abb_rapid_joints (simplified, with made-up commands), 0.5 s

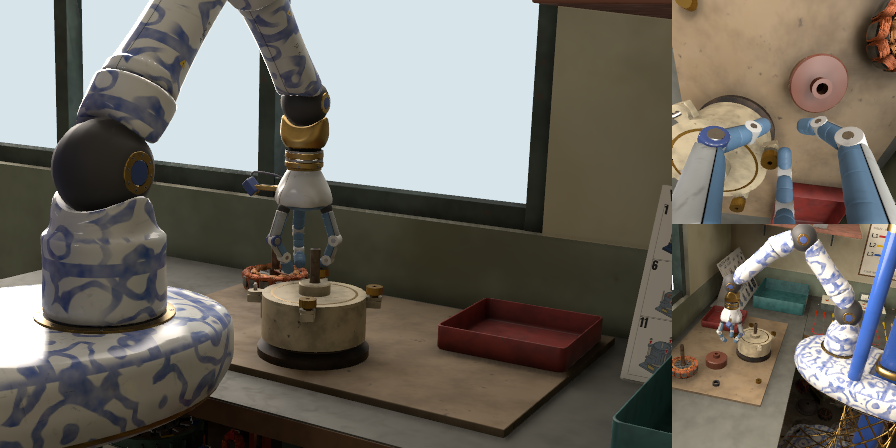R joints -23 34 4 102 -4 44 26, 482 203 119, 0 0 -100, 100 5 0, 36, tips 0 -26 146, 22 13 146, -23 14 147. Torso joints 557. Base. Camera -407 -1039 473, 60 78 -19, 80 -60 3
MoveAbsJ [-22.6,33.6,4.1,102.5,-3.5,44.0,25.8], v10, fine, tool0;
g_MoveTo 36.0;
Set_thumb [0.0,-26.2,146.2];
Set_index [21.9,12.8,146.2];
Set_middle [-22.6,13.9,146.6];
Set_torso [557.5];
Set_base [0.0,0.0,0.0];

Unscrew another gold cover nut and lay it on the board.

MoveAbsJ [-20.0,30.0,4.0,109.1,-3.2,40.9,23.3], v80, fine, tool0;
g_MoveTo 35.4;
Set_thumb [0.0,-25.5,146.2];
Set_index [22.0,13.5,146.1];
Set_middle [-23.5,11.6,146.7];
Set_base [0.1,0.0,0.0];
